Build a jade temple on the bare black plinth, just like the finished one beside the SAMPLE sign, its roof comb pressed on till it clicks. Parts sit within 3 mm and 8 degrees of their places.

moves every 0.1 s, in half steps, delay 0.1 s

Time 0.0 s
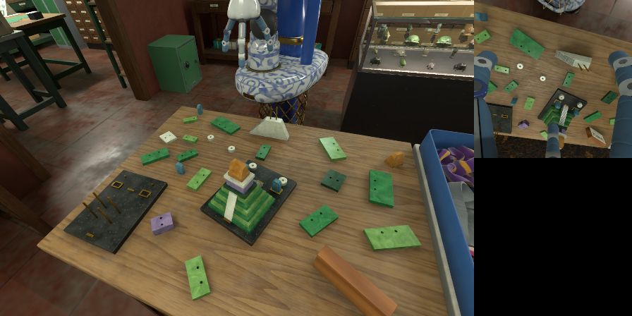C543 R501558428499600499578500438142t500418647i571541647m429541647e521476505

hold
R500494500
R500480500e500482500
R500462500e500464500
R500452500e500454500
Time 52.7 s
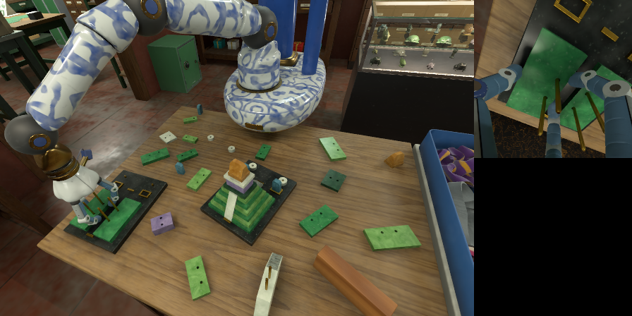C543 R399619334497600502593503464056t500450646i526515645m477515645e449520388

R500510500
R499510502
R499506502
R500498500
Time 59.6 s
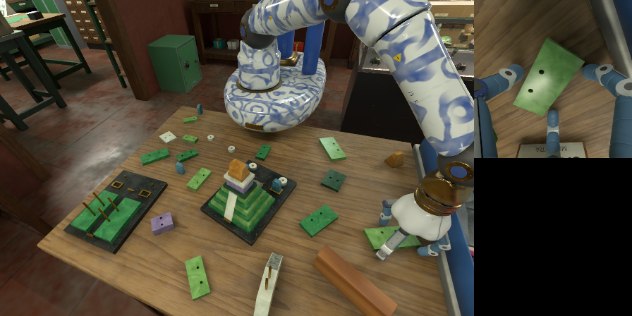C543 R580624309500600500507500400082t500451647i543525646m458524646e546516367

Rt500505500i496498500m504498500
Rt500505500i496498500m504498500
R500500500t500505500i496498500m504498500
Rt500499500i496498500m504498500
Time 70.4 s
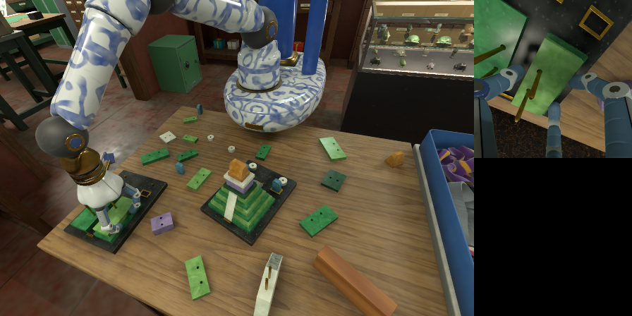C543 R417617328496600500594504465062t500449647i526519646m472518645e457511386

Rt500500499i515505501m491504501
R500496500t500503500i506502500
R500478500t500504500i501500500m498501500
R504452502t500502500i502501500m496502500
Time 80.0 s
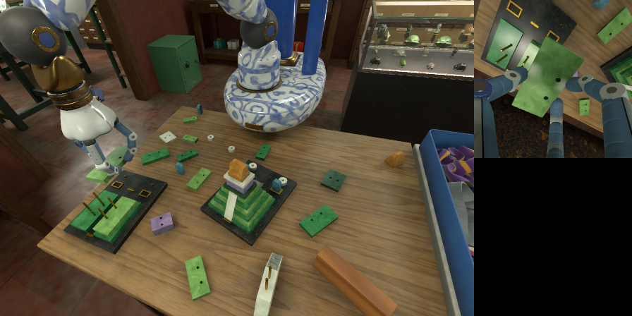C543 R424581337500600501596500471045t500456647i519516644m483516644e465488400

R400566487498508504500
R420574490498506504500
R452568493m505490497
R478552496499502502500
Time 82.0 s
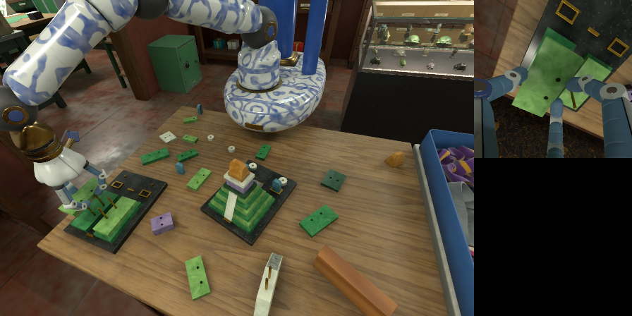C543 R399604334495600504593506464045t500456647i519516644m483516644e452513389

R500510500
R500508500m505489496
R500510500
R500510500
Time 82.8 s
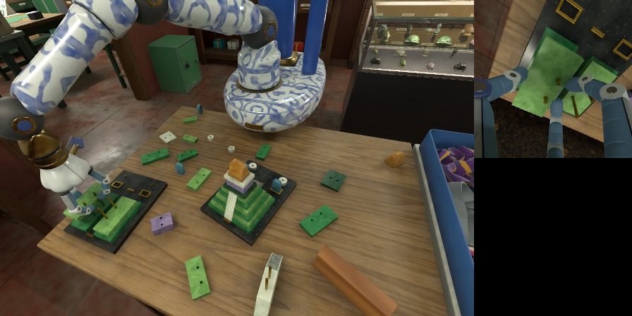C543 R399609334495600504593506464045t500456647i519516644m483516644e451516389

R500510500
R500508500
R500510500
R500510500
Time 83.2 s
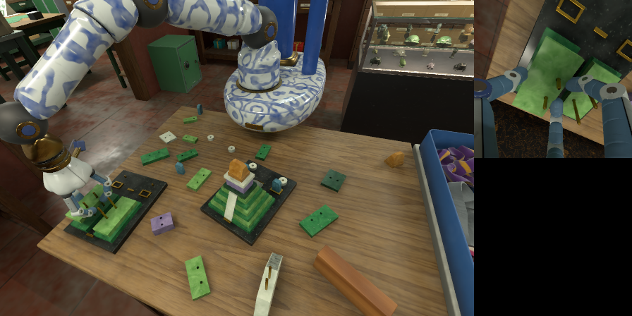C543 R399611334495600504593506464045t500456647i519516644m483516644e451517388

R500510500
R500508500
R500510500
R500510500
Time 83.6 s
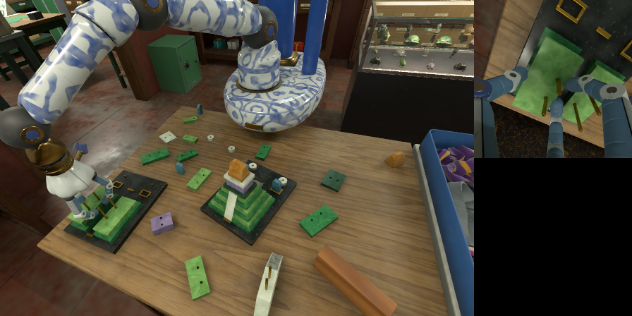C543 R399614334495600504593506464045t500456647i519516644m483516644e450518388

R500510500
R500510500
R500510500
R500508500
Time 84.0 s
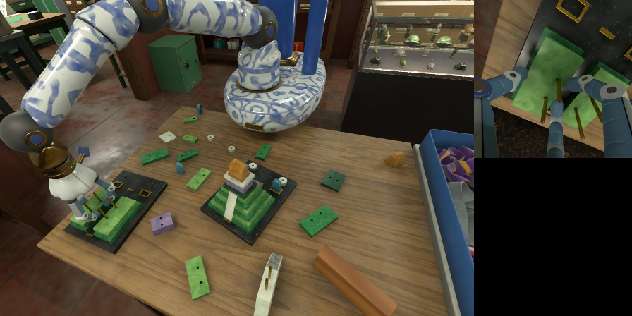C543 R399616334495600504593506464045t500456647i519516644m483516644e450520388

R500508500
hold
hold
R500500500
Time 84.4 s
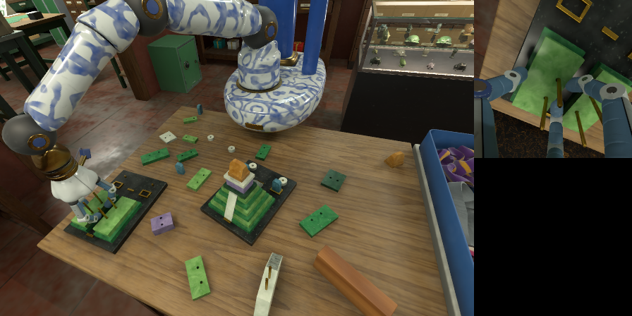C543 R399617334495600504593506464045t500456647i519516644m484516643e450521387

Ri496491497m504488497
hold
hold
R500498500
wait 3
Rt500516497i496493498m505490497
R500500500t500508499i498496499m502495499
Rt500499500i500499500m500499500
Ri501500500m499500500
Rt500499500i502501500m498501500
Rt500499500i502501500m497501500
Rt500497500i503501500m496501500
Rt500491500i517507502m483506502
Rt500493499i520507502m478507502
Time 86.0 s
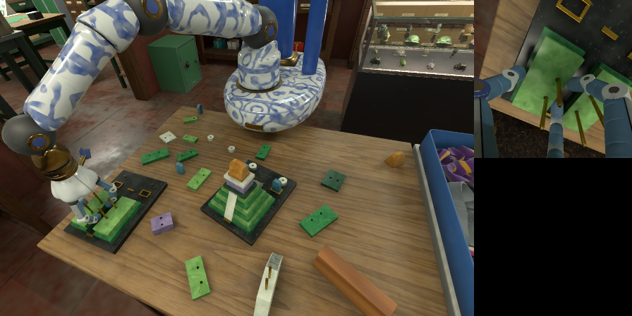C543 R399617334495600504593506464051t500453647i521518644m481518644e450521387

Rt500497500i516505502m482506502
Rt500502500m491503501
R500488500t500504500
R502468501t500501500i501500500m499499500
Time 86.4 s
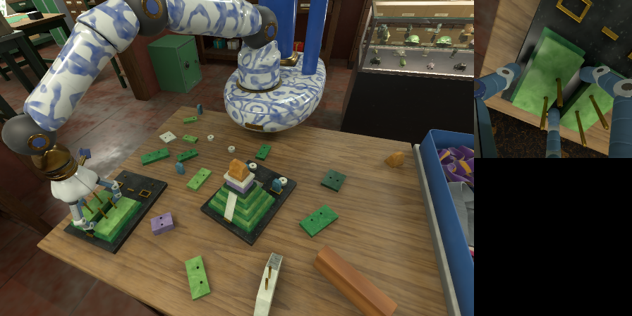C543 R399617334495600504593506464081t500447647i539524646m461524646e450521387

R512438499500502500500t500505500
R528412498500504500500t500503500i497497500m503497500
R553402497501506498500t500507499i491494499m510494499
R576406495501510498500t500501500i499499500m501499500
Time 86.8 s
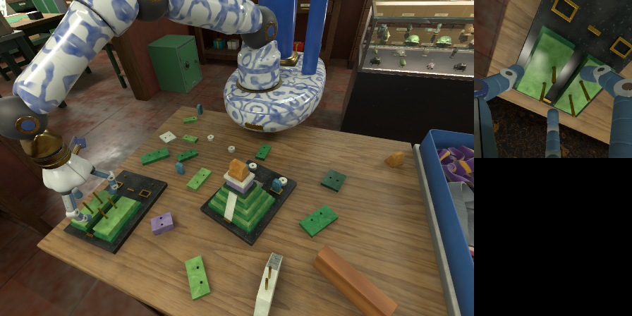C543 R401606334495600504592506462078t500452647i540523646m460523646e452512389

R595416493499512497500t500501500i503502500m497502500
R609426491499514497500
R615440491501514498500
R621450490501514498500
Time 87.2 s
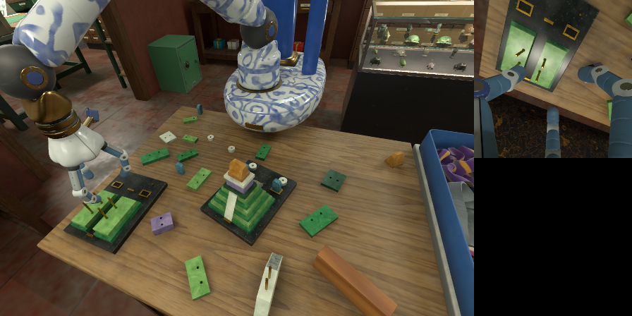C543 R420588332496600503589505455075t500454647i539522646m461522646e464493393

R622458490499516497500
R627464490499516497500
R627472490501516498500
R630478489501516498500
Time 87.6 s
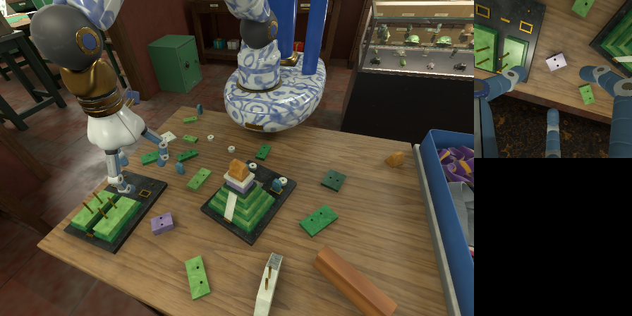C543 R446579330496600502584504445076t500454647i540523646m460523646e478481396

R630484489499516497500
R630490489499516497500
R630496489499516497500
R630502489499516497500
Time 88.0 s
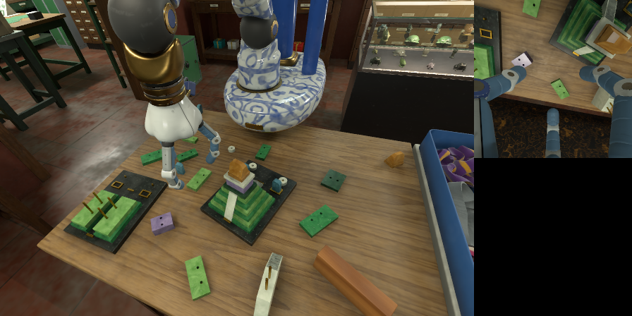C543 R473575328497600502577503436076t500454647i540523646m460523646e490475397

R630508489499516497500
R627516490499514497500
R625524489501514498500
R624532491499516497500
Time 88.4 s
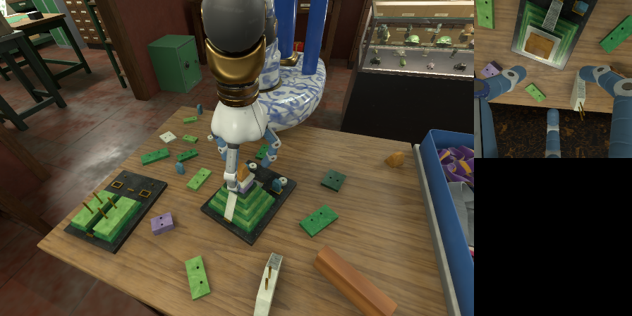C543 R500577326498600501569502427076t500454647i540523646m460523646e500474396

R622544490499516497500
R615556491499514497500
R605570491499512497500
R592584493498510499500
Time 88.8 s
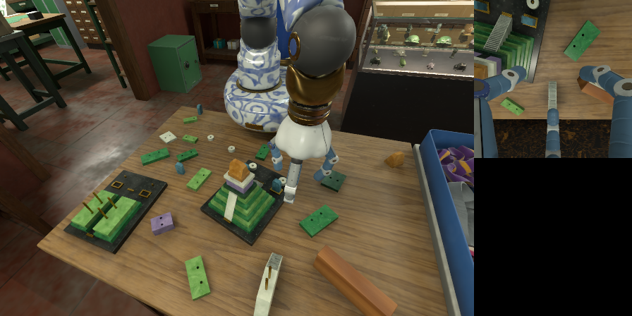C543 R526586324499600501560501420076t500454647i540523646m460523646e509478388

R571594495498508499500
R551600496498506499500
R528588498496504498500
R511564501
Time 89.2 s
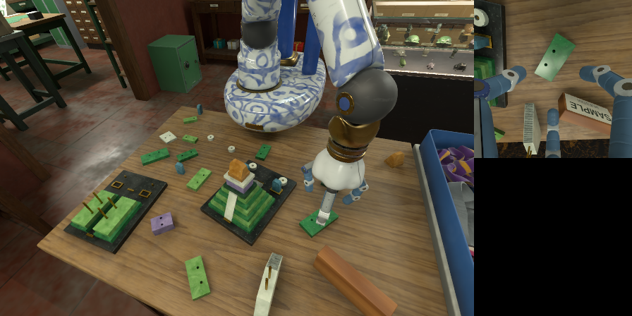C543 R542605322500600501555501416076t500454647i540523646m460523646e518488377

R502538501
hold
hold
hold
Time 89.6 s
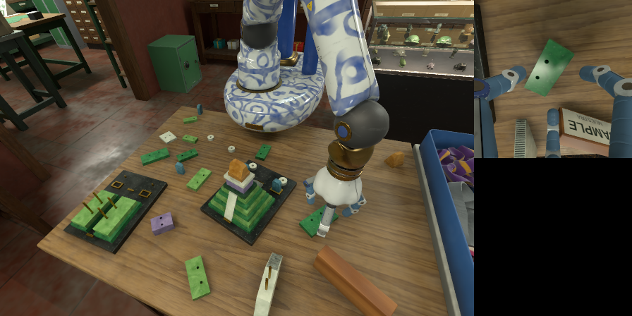C543 R544615322500600500554500416076t500454647i540523646m460523646e520493373

R500502500
R500516500
R501530503
R501538503
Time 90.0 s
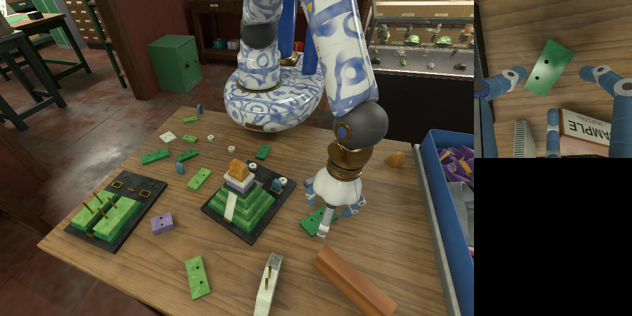C543 R544616322500600500554500416076t500454647i540523646m460523646e521494373

R499536502
R497528501
R500518500t500503500i498499500m502499500
R500510500t500505500i496498500m504497500
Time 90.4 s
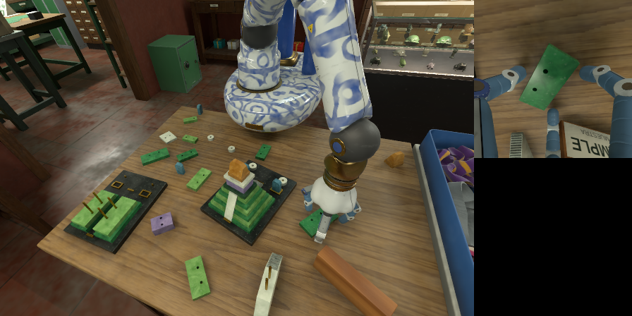C543 R544623323500600500554500416076t500454647i540523646m460523646e522498370

Rt500505500
Rt500505500i496498500m504498500
Rt500505500i496498500m504498500
Rt500505500i496498500m504498500
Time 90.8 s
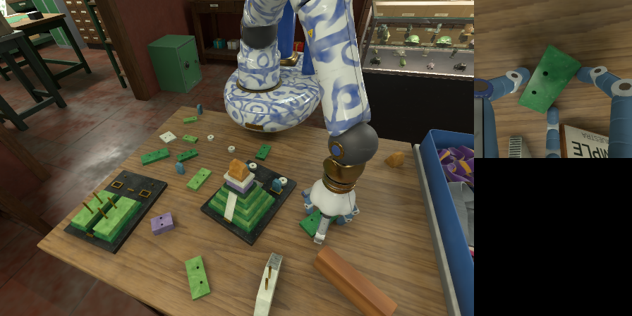C543 R544624322500600500554500416068t500459647i536521646m463521646e522499369

Rt500501500i496498500m504498500
Rt500499500i496498500m504498500
Ri496497500m504498500
Rm504497500
Ri501500500m504497500
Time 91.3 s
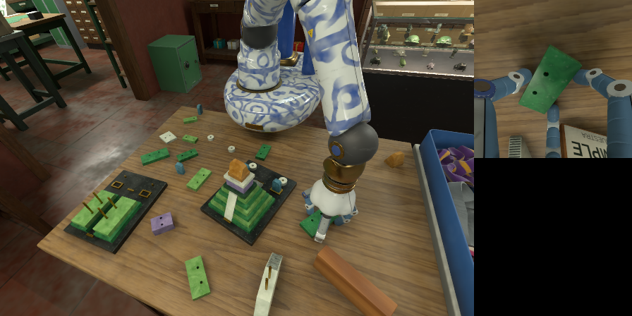C543 R544624322500600500554500416059t500461647i531519646m468519646e522499369

Rm504497500
Rm504497500
Rm504497500
Rt500504499i496497499m504497499
Rt500510498i489493497m509494497
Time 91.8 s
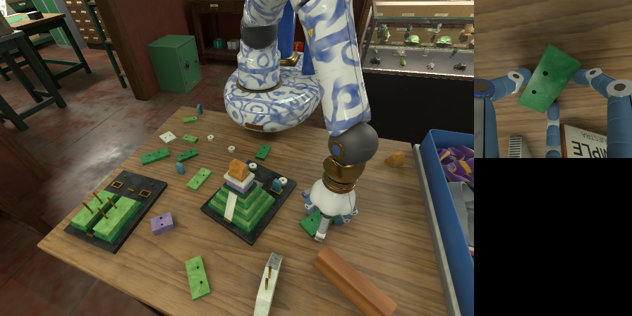C543 R544624322500600500554500416058t500460647i532519646m471517647e522499369

Rt500515496i483490495m515491494
Ri486491495m514490494
Rt500517496i490490496m511489495
Ri495490498m506489497
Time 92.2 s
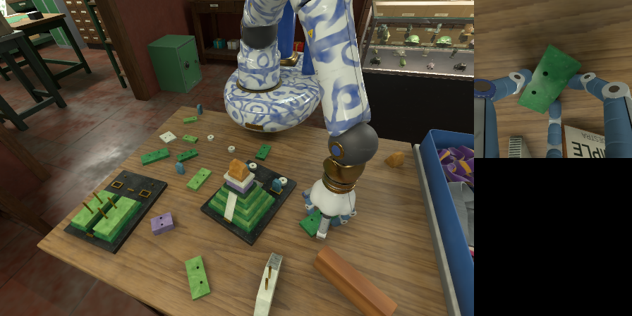C543 R544624323500600500554500416045t500462646i521516644m480516644e522499369

R500496500t500516496i496490498m505488497
R500480500i497489498
R500458500m505487496
R495428502502502501500
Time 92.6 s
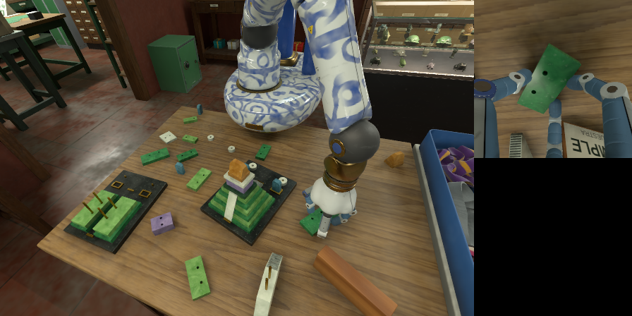C543 R544622322500600500554500416044t500462647i521516645m480515645e522498370

R486402502502506501500i491492495m509491495
R472388502500514500500
R456382503500522500500
R436390504502532501500i494492497m507490496
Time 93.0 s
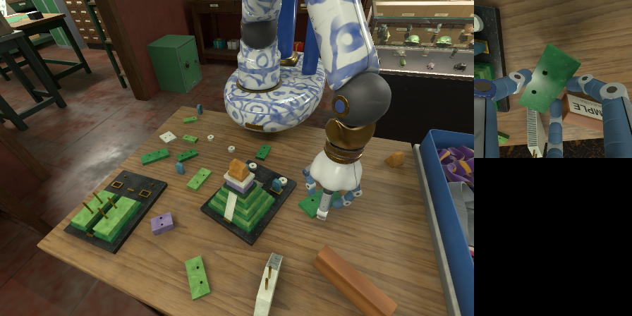C543 R540601323500600499548499412042t500462647i519516644m482516644e518487379

R417402506502540501500
R398418508503548499500
R386434511503554499500
R377454511502558501500i496491497m505489496
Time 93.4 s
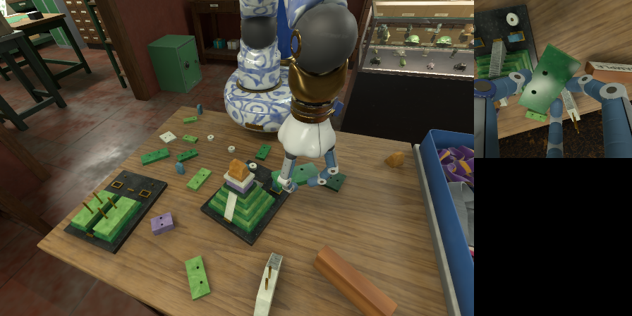C543 R521582325501600500520500402042t500462647i519516644m482516644e511476391

R375468511502560501500
R370480511502562501500
R370490511499562502500
R371498513499562502500
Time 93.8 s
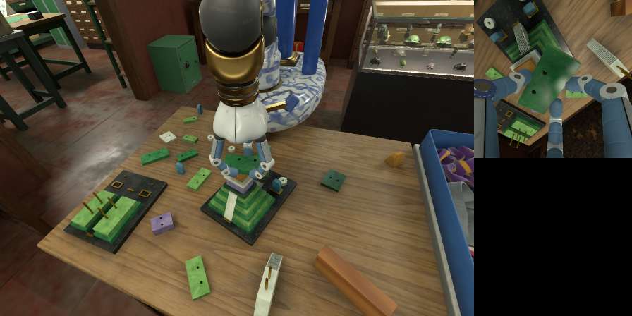C543 R495576327501600500476500403042t500462647i519515644m482516644e504473396

R371504513502562501500
R372510511502562501500i496490498m505488497
R370516512502564501500
R372520511499562502500
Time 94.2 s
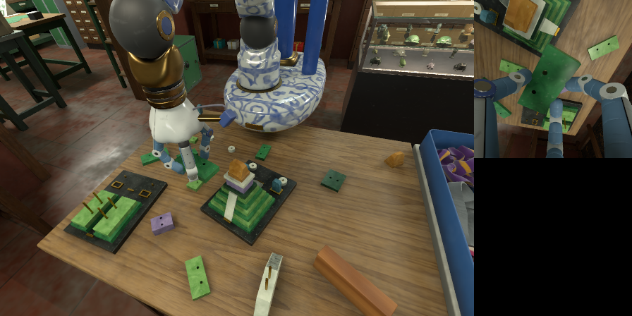C543 R468578329501600500435501424042t500462647i519515644m482515644e497475395

R372524511499562502500
R375528511499560502500
R372532511501560503500
R374534512500560500500i497490497m504487496
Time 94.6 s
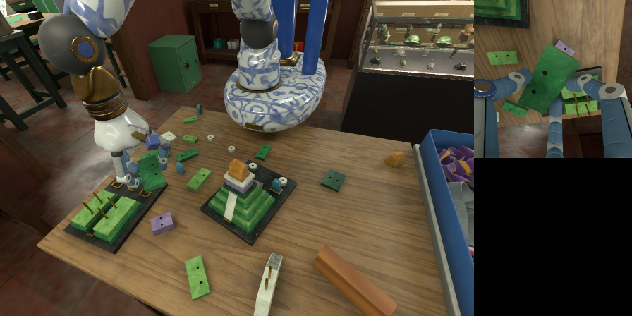C543 R441583332501600500408501460042t500462647i519515644m482515644e486482389

R377536511500558500500
R377540511499560502500
R379542510499558502500
R388542510499554502500
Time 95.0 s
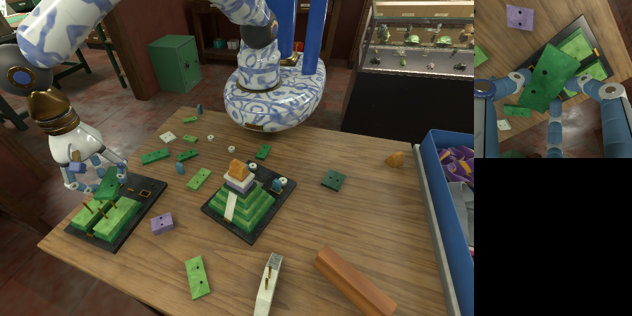C543 R414591335502600500400502503042t500461647i519515644m482515644e472496383

R400542509499548502500
R426534506499536502500
R449526504499524502500
R475514501
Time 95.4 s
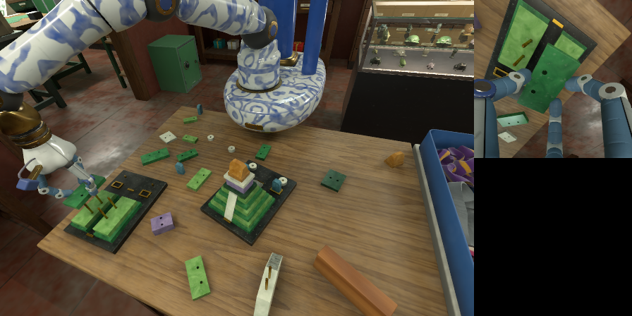C543 R395599337502600500406502534042t500461647i519515644m482515644e459513382

R494504499499502502500i498490497m504488496
hold
hold
hold
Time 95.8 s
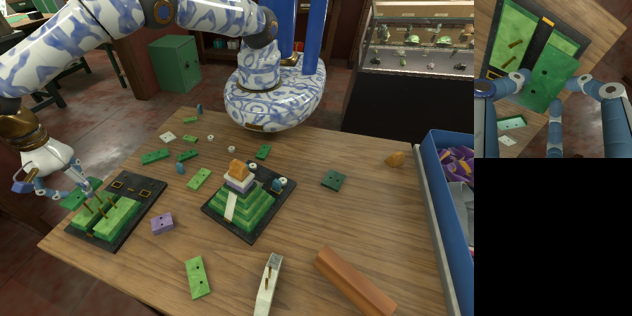C543 R394601337501600500407501536041t500461647i519515644m482515644e457516382

R503498499497500501500
R504500500496502503500i499490498m503487496
R504504500
R502508501
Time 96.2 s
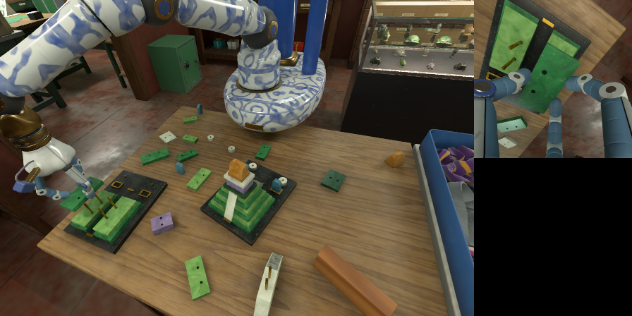C543 R394601337500600498407501537042t500461647i519514644m482514644e458515382

R500510500
R500508500
R500508500
R502510501
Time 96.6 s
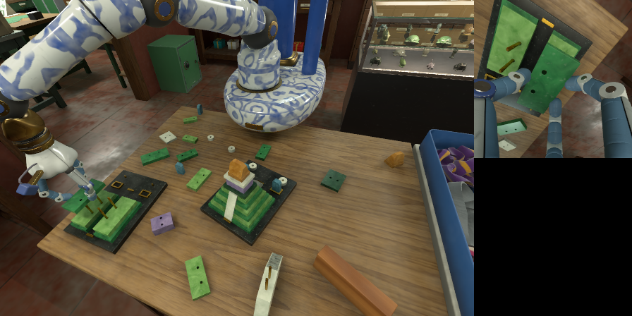C543 R394603337500600498407501537042t500461647i519514644m482514644e458515382

R502512501i499490498m502487497
R503510499
R501510498
R501510498
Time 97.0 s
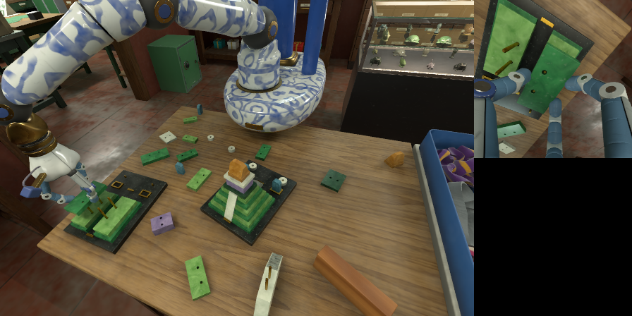C543 R394605337500600498407501537042t500461647i519514644m482514644e458516381

R502512501
R502510501
R502510501
R501510498
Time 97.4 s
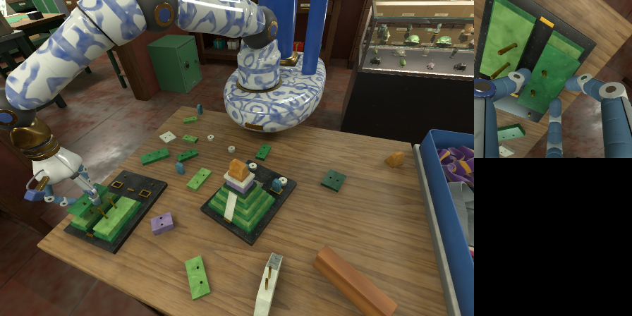C543 R394608337500600498407501537042t500461647i519514644m482514644e457517381

R501510498
R503510499i500490499m501487497
R502510501
R502510501
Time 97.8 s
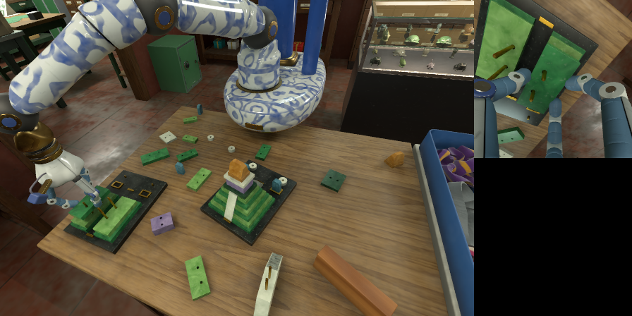C543 R394610337500600498407501537042t500461647i520514645m482515644e457519381

R502510501
R502510501
R501510498
R501510498
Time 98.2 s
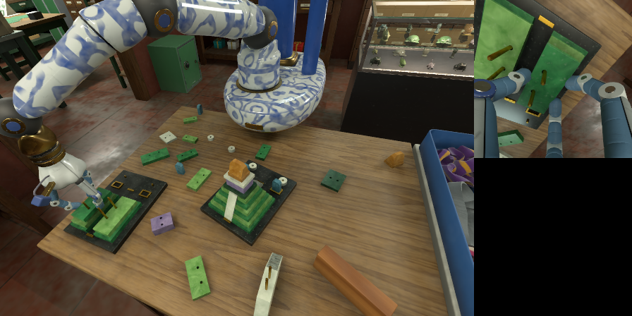C543 R394612337500600498407501537042t500461647i520514645m482514644e457520381

R501510498
R502508501
R502506501
hold
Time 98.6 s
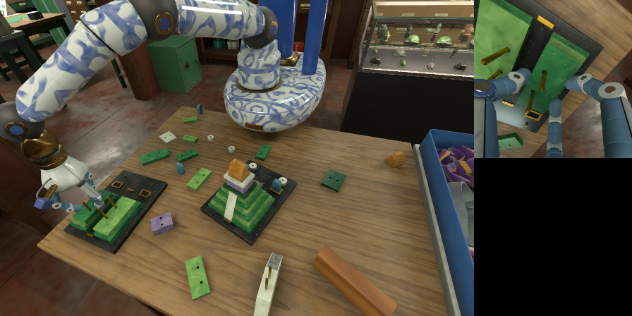C543 R394614337500600498407501537042t500461647i520514645m482515644e456521380

R500498500
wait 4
Ri500489498
R502500501t500516496i498494498m503492498
Rt500507498i500496499m501496499
Rt500499500i501500500m499500500
Ri501500500
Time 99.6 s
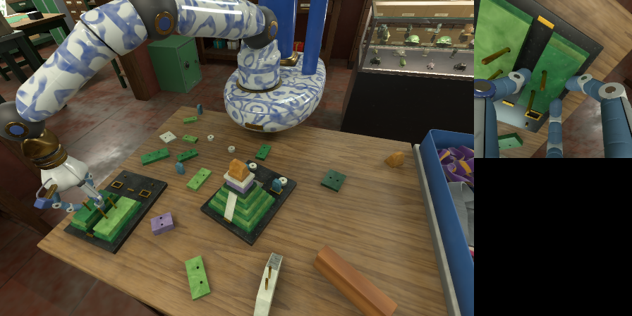C543 R394614337500600498407501537042t500461647i519515645m482515644e456521380

Rt500498500i502500500m498500500
Rt500498500i503500500m497500500
Rt500496500i504501500m496501500
Rt500493500i516506501m483506501
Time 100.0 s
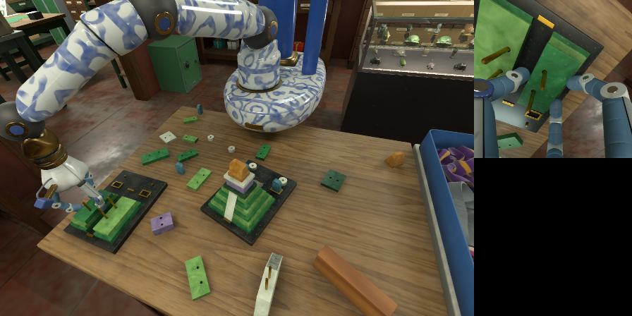C543 R394614337500600498407501537048t500458647i522516645m480517645e456521380

Rt500496499i519507501m480507501
R500500500t500499499i513505501m485505501
Rt500503500i505502501m494501501
R500484500i500500501m500500501
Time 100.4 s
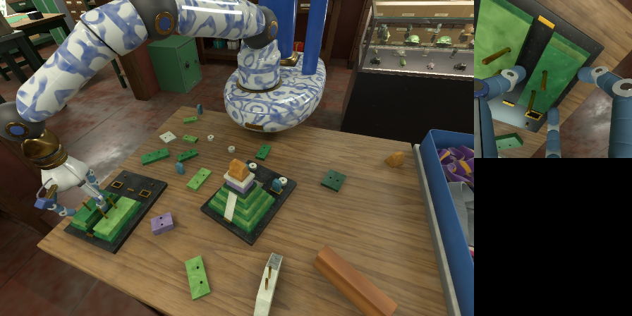C543 R394614337500600498407501537074t500454646i538522646m462522646e456521380

R501460503t500499500i502501500m498501500
R508438520500506500500t500498500m498501500
R518426542501516498500
R531438573501528498500i501500500
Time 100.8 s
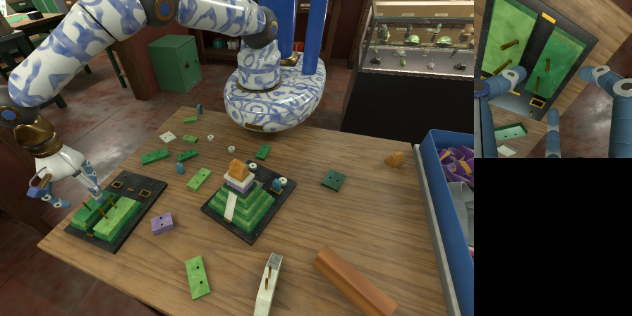C543 R395605339500600498408501540076t500454647i540523646m460523646e458515381

R542464601503538499500
R548492617503542499500
R553512621503544499500
R551530620504544497500
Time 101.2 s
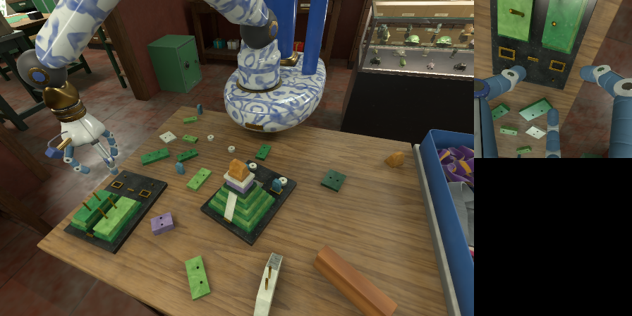C543 R404599360499600498422501562077t500454647i540523646m460523646e466495389

R551540620504544497500
R546546611504542497500
R543548599504536500500
R533544578504528500500
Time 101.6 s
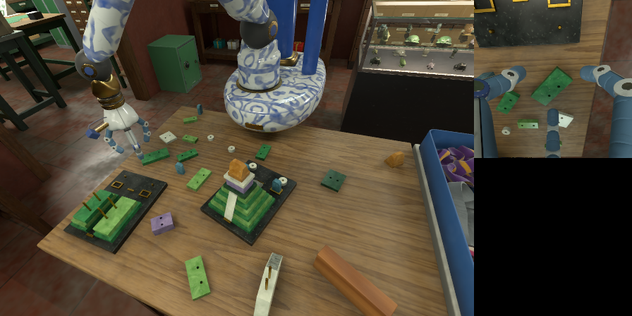C543 R414608384500600499445501583077t500454647i540523646m460523646e469487395

R521534553503520499500
R511520528
R506508512500504500500
hold
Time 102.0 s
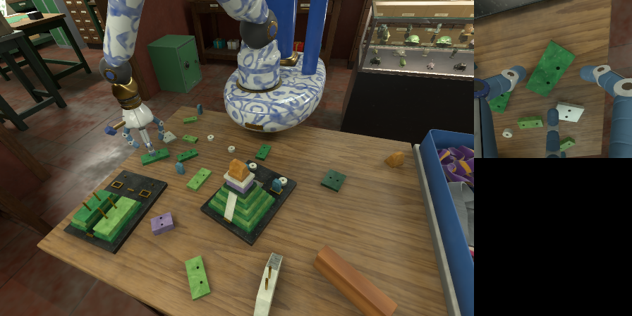C543 R418614394500600500455500589077t500454647i540523646m460523646e467487398

hold
R498516499
R497532501503502499500
R497540501
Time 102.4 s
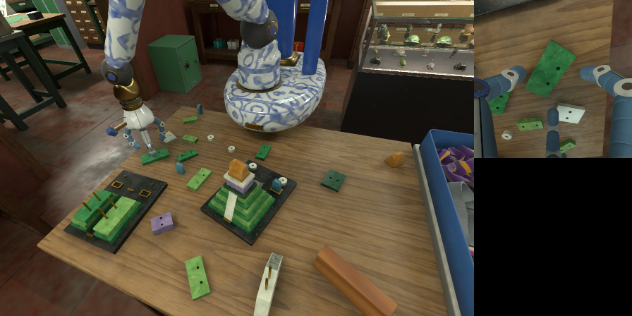C543 R418617394500600500456500590077t500454647i540523646m460523646e466488398

R498536499
R500528500
R500520500t500503500i498499500m502499500
R500510500t500505500i496498500m504498500
